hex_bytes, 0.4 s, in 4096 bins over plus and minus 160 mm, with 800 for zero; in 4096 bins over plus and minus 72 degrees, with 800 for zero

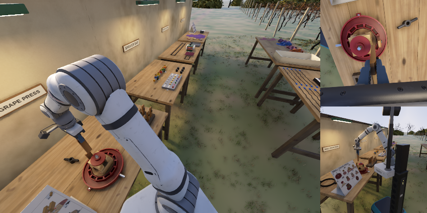R -414 546 353, 0 100 0, -89 0 45, 11. Base. Camera 844, 0 67 75, 100 0 0

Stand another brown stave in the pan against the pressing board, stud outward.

9D58867D98027FE4EDFFF800800800
